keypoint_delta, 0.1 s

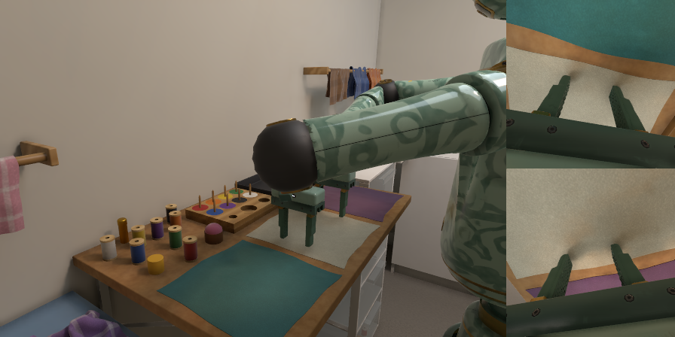R 210 355 858, 0 100 0, -80 0 61, 56. L 95 353 696, 0 100 1, -79 -1 61, 56. Base. Camera 1238, 0 26 96, 100 1 0

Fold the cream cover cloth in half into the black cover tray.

R500504500500500499500499499 L501504500500500501500500501
